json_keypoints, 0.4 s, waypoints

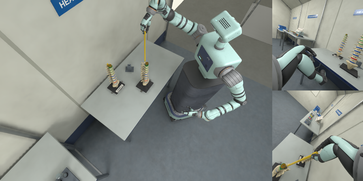R 544 -156 1407, 3 4 -100, 91 41 4, 2, tips 13 30 105, 13 51 105, 6 37 53. L 296 269 873, 37 -85 -39, -93 -31 -20, 34, tips 13 -7 93, 13 -72 93, 5 -37 62. Base. Camera 771 593 2056, -8 -46 -89, -97 24 -4
{"right": {"points": [539.8, -160.7, 1527.0, 533.8, -160.5, 1406.6, 553.5, -151.6, 1407.6], "thumb": [13.3, 29.8, 104.5], "index": [13.0, 50.7, 105.5], "middle": [5.5, 37.4, 52.8]}, "left": {"points": [251.8, 370.5, 919.4, 270.5, 260.7, 867.2, 321.0, 277.5, 878.2], "thumb": [12.8, -7.1, 93.2], "index": [13.1, -71.5, 93.4], "middle": [5.1, -36.7, 62.3]}, "base": [0.0, 0.0, 0.000]}

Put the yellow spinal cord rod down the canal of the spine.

{"right": {"points": [539.1, -159.1, 1497.0, 533.6, -160.1, 1376.7, 551.8, -151.9, 1377.5], "thumb": [14.4, 37.3, 102.4], "index": [14.1, 43.1, 103.3], "middle": [5.5, 37.4, 53.6]}, "left": {"points": [251.8, 370.7, 919.4, 270.4, 260.9, 867.1, 321.0, 277.7, 878.2], "thumb": [13.6, -7.1, 92.8], "index": [13.1, -71.7, 93.4], "middle": [5.1, -36.5, 62.4]}}
